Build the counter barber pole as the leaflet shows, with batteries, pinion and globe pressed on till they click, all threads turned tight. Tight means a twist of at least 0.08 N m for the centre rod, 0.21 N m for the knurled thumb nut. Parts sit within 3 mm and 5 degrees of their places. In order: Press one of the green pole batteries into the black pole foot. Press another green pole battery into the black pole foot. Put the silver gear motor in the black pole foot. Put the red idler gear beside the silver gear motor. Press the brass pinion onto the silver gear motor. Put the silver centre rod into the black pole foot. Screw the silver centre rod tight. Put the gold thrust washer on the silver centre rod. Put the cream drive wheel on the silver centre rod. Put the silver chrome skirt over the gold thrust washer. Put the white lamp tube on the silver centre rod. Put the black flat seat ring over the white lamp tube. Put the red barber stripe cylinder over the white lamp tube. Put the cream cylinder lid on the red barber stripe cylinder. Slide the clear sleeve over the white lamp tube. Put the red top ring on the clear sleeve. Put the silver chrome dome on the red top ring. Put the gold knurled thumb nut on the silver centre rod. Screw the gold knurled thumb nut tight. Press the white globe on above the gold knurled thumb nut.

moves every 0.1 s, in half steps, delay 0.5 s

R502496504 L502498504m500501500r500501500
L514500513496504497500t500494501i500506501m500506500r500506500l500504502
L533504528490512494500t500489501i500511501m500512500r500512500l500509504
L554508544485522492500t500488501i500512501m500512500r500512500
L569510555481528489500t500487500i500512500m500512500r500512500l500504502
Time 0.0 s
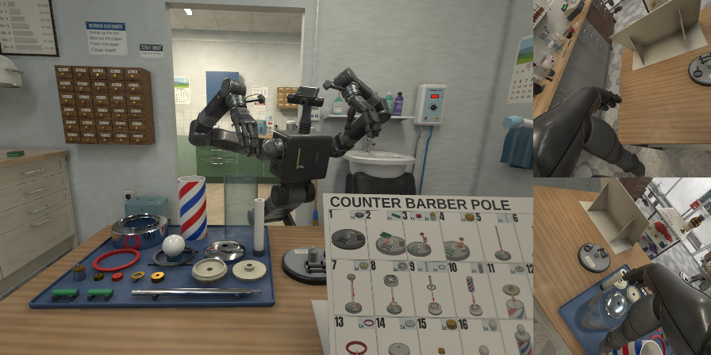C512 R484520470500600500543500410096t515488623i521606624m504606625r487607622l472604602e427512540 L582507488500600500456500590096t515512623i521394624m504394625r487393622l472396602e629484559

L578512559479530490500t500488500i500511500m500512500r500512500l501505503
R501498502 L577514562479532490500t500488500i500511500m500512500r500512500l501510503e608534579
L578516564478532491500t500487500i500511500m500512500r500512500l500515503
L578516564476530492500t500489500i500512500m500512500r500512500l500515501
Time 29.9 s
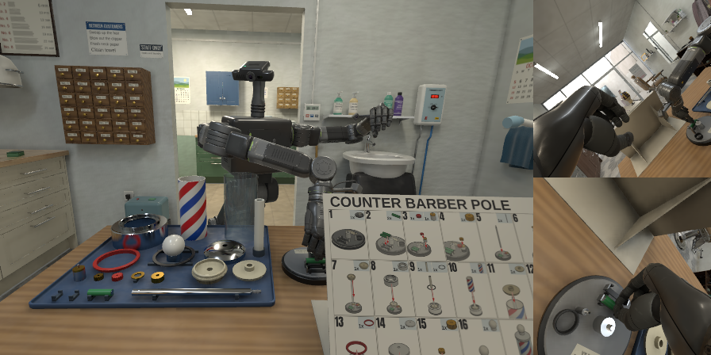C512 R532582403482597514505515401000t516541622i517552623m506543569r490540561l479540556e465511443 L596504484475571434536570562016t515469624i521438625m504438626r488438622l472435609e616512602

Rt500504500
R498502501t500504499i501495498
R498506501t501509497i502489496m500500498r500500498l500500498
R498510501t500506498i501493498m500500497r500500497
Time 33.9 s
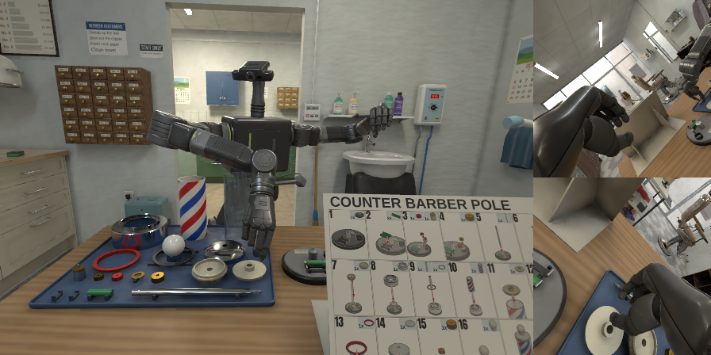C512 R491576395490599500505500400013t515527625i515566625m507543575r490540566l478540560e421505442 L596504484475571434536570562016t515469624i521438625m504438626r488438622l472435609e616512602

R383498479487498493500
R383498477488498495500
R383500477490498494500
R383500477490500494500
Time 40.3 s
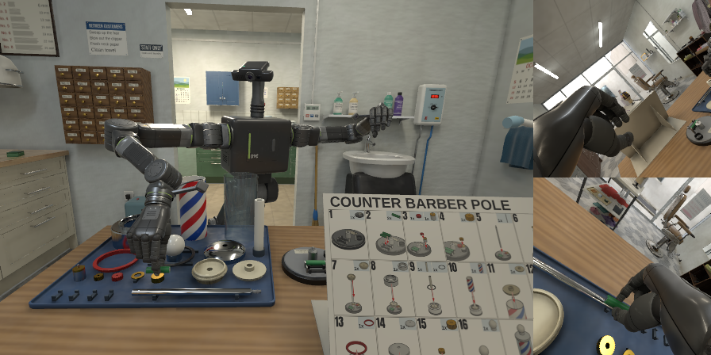C512 R444578383504599491502491400001t515536624i517559625m507545563r490543556l478542551e385510460 L596504484475571434536570562016t515469624i521438625m504438626r488438622l472435609e616513602

R617498518517500502500e598494459
R617500518518500500500e607492463
R617498518518498500500e608498469
R617498518518498500500e608500478
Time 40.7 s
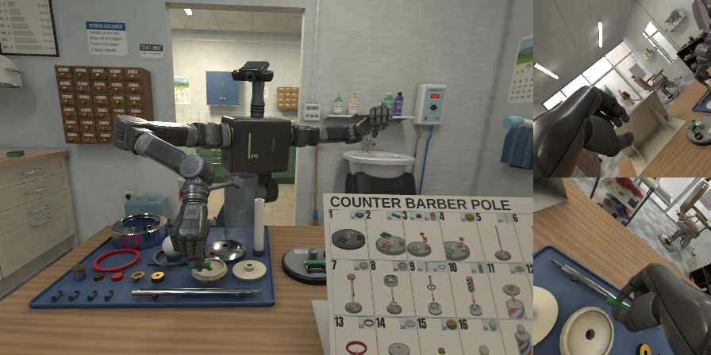C512 R470578387503600504503504400001t515536624i517559625m507545563r490543556l478542551e401507449 L596504484475571434536570562016t515469624i521438625m504438626r488438622l472435609e616512602

R617502521516500501500
R618502520516500501500
R616504519516500501500
R613504518516498501500
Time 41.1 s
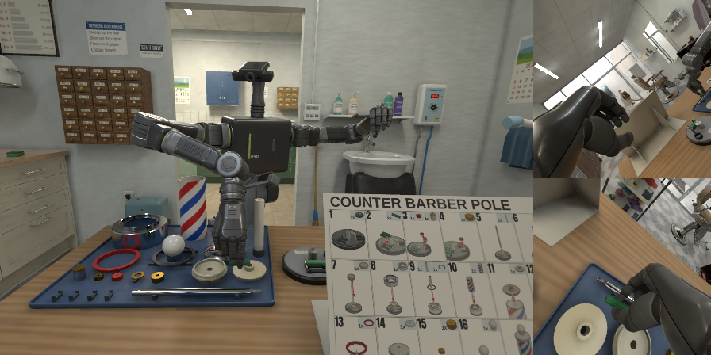C512 R489578390503599514503514401001t516536624i517559625m507545563r490543556l478542551e421506442 L596504484475571434536570562016t515469624i521438625m504438626r488438622l472435609e616512602

R608506518516500501500
R587512516513500500500
R557516511
R524512503502500499500
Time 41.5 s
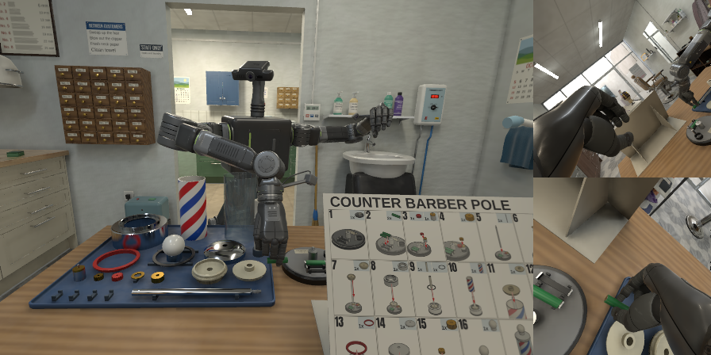C512 R512578394502597525504525403001t516536624i517559625m507545563r490543556l478542551e443508439 L596505484475571435536570562016t515469624i521438625m504438626r488438622l472435609e616512602

hold
R498498501
R496498502
hold
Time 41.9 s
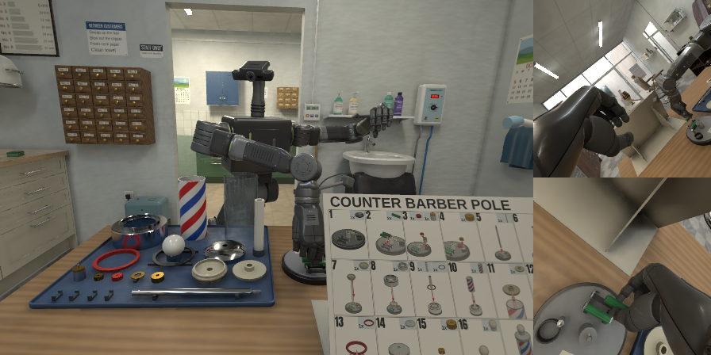C512 R531581397501594535504535406001t516536624i517559625m507545563r490543556l478542551e462513442 L596505484475571434536570562016t515469624i521438625m504438626r488438622l472435609e616512602

R496502500501500502500
R492508502500502504500
R490514503500504504500
R493514504499502503500
